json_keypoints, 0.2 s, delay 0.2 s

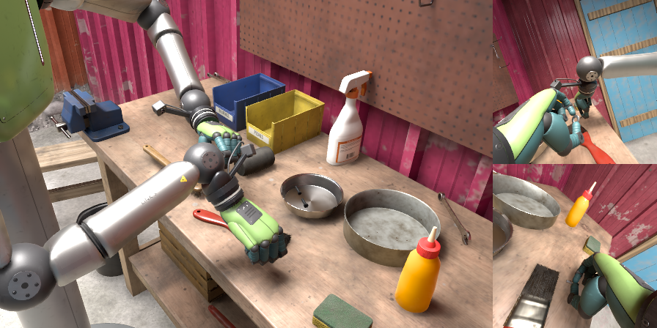R 549 -79 21, 10 3 -99, 84 -54 7, 0, tips 17 36 106, 19 52 108, 6 44 68, -10 41 61, -21 40 55. L 437 58 107, 16 -71 -69, -60 49 -64, 6, tips 18 -31 107, 18 -61 108, 6 -44 68, -10 -41 61, -21 -40 55. Camera 570 -672 636, -8 83 -56, 100 10 0
{"right": {"points": [536.1, -82.3, 139.8, 540.2, -73.3, 19.8, 557.0, -84.0, 21.2], "thumb": [17.4, 36.4, 106.2], "index": [19.0, 52.1, 108.1], "middle": [6.4, 44.0, 68.4], "ring": [-9.8, 41.3, 60.8], "little": [-21.4, 40.0, 55.3]}, "left": {"points": [418.4, 143.3, 189.7, 429.7, 64.7, 98.7, 445.1, 52.1, 115.3], "thumb": [17.8, -31.3, 106.7], "index": [18.0, -60.9, 107.9], "middle": [6.2, -43.6, 68.5], "ring": [-9.6, -40.9, 60.9], "little": [-21.4, -40.4, 55.0]}}

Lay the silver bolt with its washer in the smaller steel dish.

{"right": {"points": [513.5, -92.0, 159.0, 526.5, -63.1, 42.8, 544.3, -71.9, 44.4], "thumb": [17.6, 37.6, 105.1], "index": [19.3, 49.8, 106.4], "middle": [6.3, 44.0, 68.6], "ring": [-9.9, 41.3, 60.8], "little": [-21.0, 40.0, 55.3]}, "left": {"points": [425.0, 134.5, 184.7, 437.3, 53.5, 96.4, 450.2, 42.7, 110.8], "thumb": [17.9, -33.2, 105.6], "index": [19.0, -57.7, 106.8], "middle": [6.1, -43.6, 68.9], "ring": [-9.7, -40.6, 61.2], "little": [-21.1, -39.9, 55.2]}}
